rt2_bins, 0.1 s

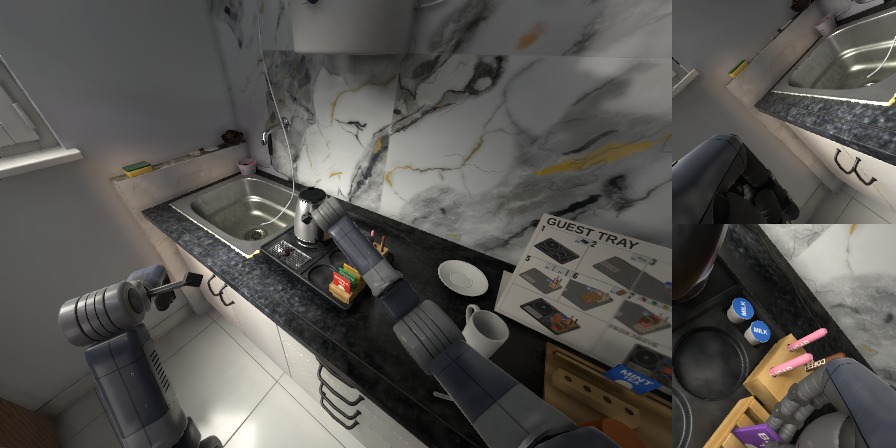R 629 -39 947, -16 -10 -98, 85 -52 -9, 3, tips 15 36 125, 24 55 126, 8 53 126, -10 43 56, -22 42 51. L 443 395 1006, 21 13 -97, -83 -50 -25, 0, tips 21 -44 80, 17 -48 125, 6 -44 74, -10 -40 66, -22 -39 60. Base. Camera 121 4 1472, 80 2 -61, 3 -100 0

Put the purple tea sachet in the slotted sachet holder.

0 128 128 134 128 128 128 232 128 127 127 128 129 127 128 128 128 128 128 128 128 128 128 128 128 128 128 128 128 255 128 128 128 128 128 128 128 128 128 128 128 128 128 128 128 128 128 128
